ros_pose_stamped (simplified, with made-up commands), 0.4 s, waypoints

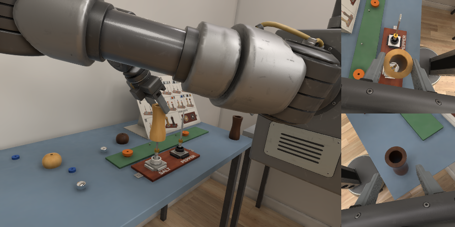R 392 -400 144, 22 61 -76, 94 -34 0, 66. L 444 154 221, -3 -64 -76, -100 4 0, 48. Camera -19 605 392, 65 -71 -28, -72 -69 9
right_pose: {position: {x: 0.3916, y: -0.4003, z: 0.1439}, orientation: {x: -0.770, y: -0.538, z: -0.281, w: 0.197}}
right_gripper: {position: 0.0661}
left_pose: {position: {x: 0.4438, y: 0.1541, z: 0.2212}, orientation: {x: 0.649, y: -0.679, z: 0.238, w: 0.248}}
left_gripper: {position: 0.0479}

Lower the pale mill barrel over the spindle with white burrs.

right_pose: {position: {x: 0.3915, y: -0.4004, z: 0.1438}, orientation: {x: -0.770, y: -0.538, z: -0.281, w: 0.197}}
left_pose: {position: {x: 0.4433, y: 0.1545, z: 0.1633}, orientation: {x: 0.650, y: -0.678, z: 0.238, w: 0.247}}
left_gripper: {position: 0.0382}
